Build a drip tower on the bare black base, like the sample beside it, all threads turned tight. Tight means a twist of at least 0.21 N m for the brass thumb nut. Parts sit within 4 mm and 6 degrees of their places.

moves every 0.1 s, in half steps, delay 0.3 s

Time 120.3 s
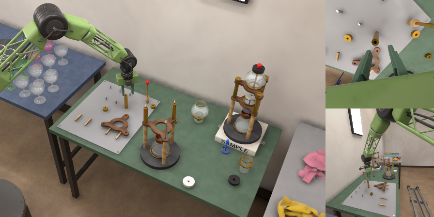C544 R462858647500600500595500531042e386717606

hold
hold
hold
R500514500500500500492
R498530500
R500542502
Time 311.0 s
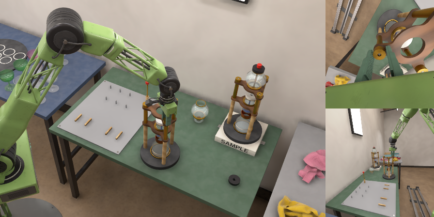C544 R515809546502600499459501591038e423678527

R500500500500432500500
R500500500498420500500
R500500500498418500500
R500500500498418500500
R500500500498418500500
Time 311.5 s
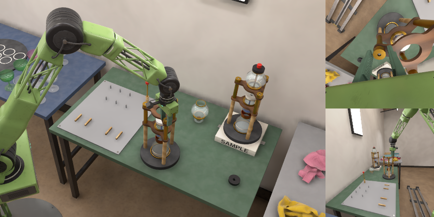C544 R515809546502600500436501577038e423678526

R500500500498418502500
R500500500498418502500
R502500500498418500500
R500498500500418500500
R500500500500418500500
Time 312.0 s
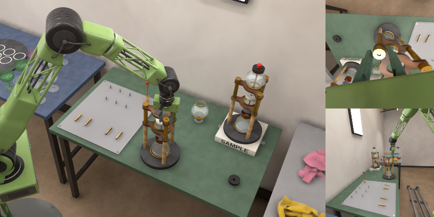C544 R515809546502600499401502511038e423678527

R500500498498418500500
R500500500498418500500
R500500500498418502500
R500500500498418502500
R500500500498418500500
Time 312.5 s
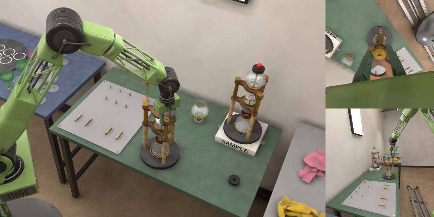C544 R515809546502600500421501439038e422677526

R500500500498418500500
R500500500498418500500
R500500500498418500500
R500500500498418500500
R500500500498418500500
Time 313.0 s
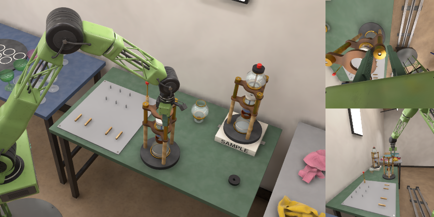C544 R515809546502600499486499401038e423678527

R500500500498418502500
R500500500498418502500
R500502500500418500500
R500500500500418500500
R500498500498418500500
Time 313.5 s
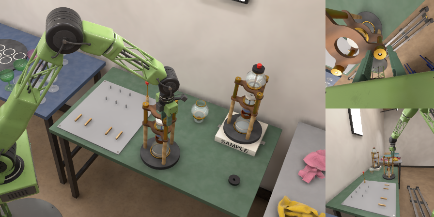C544 R515808546502600499559498419038e422677527

R500500500498418500500
R500500500498418500500
R500500500498418500500
R500500500498418500500
R500500500498418500500
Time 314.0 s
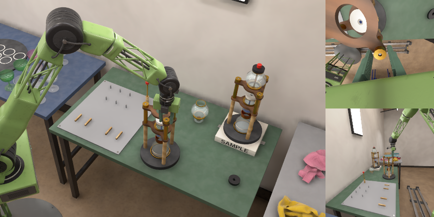C544 R515809546502600500599498483038e422677526

R500500500498418502500
R500500500498418502500
R500500500498418500500
R500500500498418500500
R500500500500434500500
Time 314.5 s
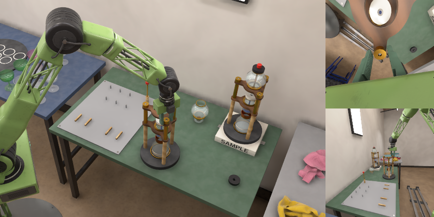C544 R515809546502600500578499563038e423678526

R500500500500466500500
R500500500
hold
R500500500500500500482
R500500500
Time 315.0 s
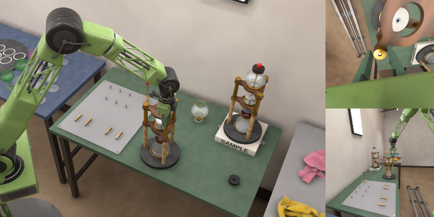C544 R515809546502600500535499594038e422677526

hold
hold
hold
hold
R500500500500504500492
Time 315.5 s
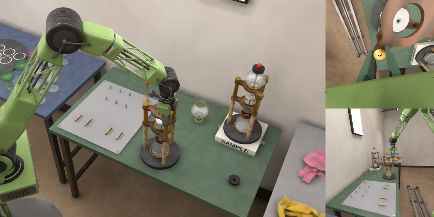C544 R515809546502600500535500594028e423677526

R500500500502532500500
R500500500502562500500
R500500500502578500500
R500500500502582500500
R500500500502582498500
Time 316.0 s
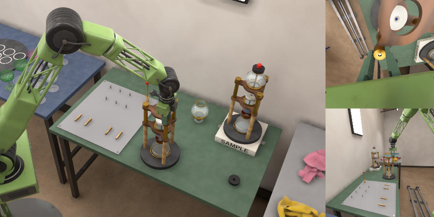C544 R515809546502600499550500587027e423677526

R500500500504582498500
R500500500504582498500
R500500500502582498500
R500500500502584498500
R500500500502584498500
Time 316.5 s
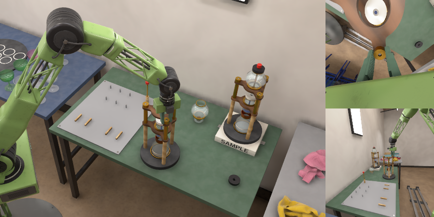C544 R515809546501600499596499529027e423678527

R500500500502582496500
R500500500502582496500
R500500500502582498500
R500500500502582498500
R500500500502582498500
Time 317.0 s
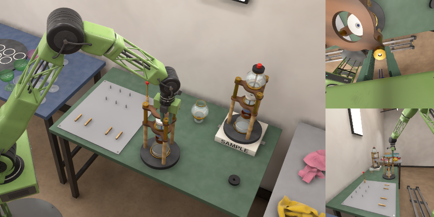C544 R515809546501600499585498447027e423678527

R498500500502582498500
R498500500502582498500
R498500500502582498500
R498500500502582498500
R498500500502582500500
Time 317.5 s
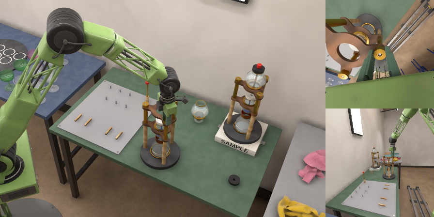C544 R516809546502600499531499405027e423678527

R498500500502582500500
R498500502502582500500
R498500502504582500500
R498500502504582498500
R498500502504582498500
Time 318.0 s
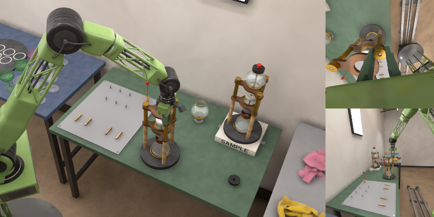C544 R516809545502600498450499413027e423678527

R498500502504582498500
R500498502504584498500
R500498502504584498500
R500498502502582498500
R500498502502582498500
